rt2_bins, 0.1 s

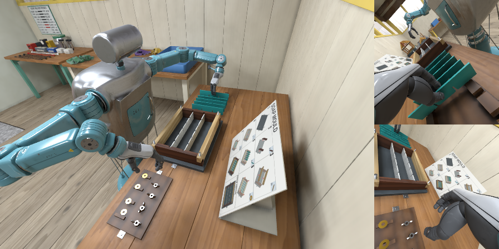R 424 -345 172, 0 0 -100, 82 57 0, 52, tips 15 13 124, 21 80 125, 4 80 125. L 459 424 62, -1 -8 -100, 0 100 -8, 0, tips 15 -38 124, 22 -52 125, 4 -53 125. Base. Camera 726 -631 660, -33 71 -63, 93 37 -7

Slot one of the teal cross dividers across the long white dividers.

0 128 128 128 128 128 128 117 128 128 128 128 128 128 128 128 128 128 127 142 128 128 128 254 128 128 128 128 128 128 128 128 128 128 128 128
